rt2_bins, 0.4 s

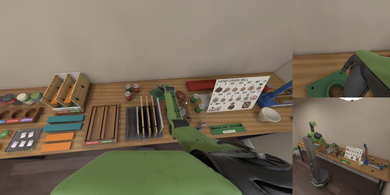R 656 -126 73, 19 36 -91, 89 -45 0, 50, tips 15 2 124, 15 91 125, 6 43 75, -10 40 67. Base. Head 0 58. Camera 119 0 803, 53 0 -85, 0 -100 0

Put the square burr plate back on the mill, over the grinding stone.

0 128 129 93 128 128 128 122 128 128 128 128 128 128 128 128 128 128 128 128 128 128 128 128 128
